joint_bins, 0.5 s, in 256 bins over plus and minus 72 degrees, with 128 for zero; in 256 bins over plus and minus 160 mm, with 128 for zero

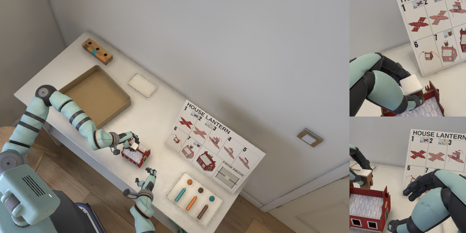R joints 95 75 -75 122 74 -37 101, 526 -58 192, -4 67 -74, 98 16 9, 46, tips 13 10 104, 18 68 105, 3 69 105. L joints 103 63 -78 120 77 -81 146, 565 75 173, 20 -48 -85, -92 -39 1, 19, tips 13 -23 105, 17 -54 105, 3 -55 105. Torso joints 163. Base. Camera 369 -371 1549, 28 31 -91, 83 -55 7

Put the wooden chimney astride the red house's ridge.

128 128 128 128 128 128 128 145 128 128 128 128 128 128 128 128 128 127 129 128 127 128 130 125 12 128 128 128 128 128 128 128 128 128 128 128 128 128
